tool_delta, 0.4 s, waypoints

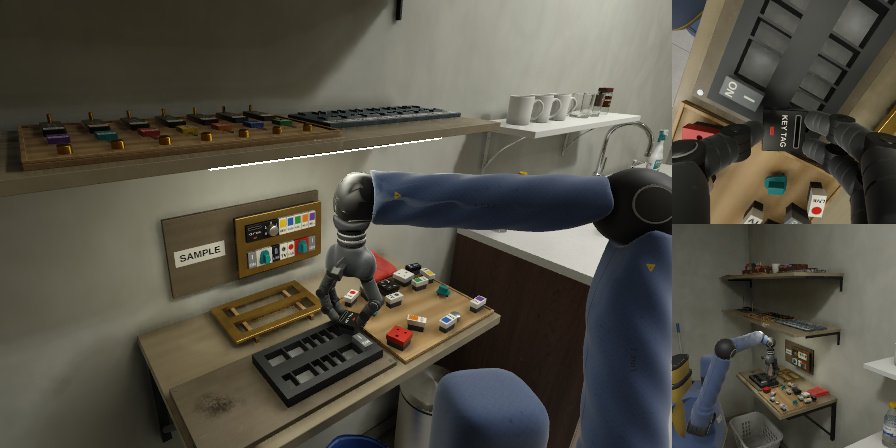R 42 524 758, 1 100 1, -88 1 47, 39, tips 0 -31 176, 15 30 178, -15 30 178. Base. Camera 602, 1 38 93, 100 -2 0

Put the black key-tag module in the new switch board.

R595555498499501531485t500516495i500487497m500487496 B500501500
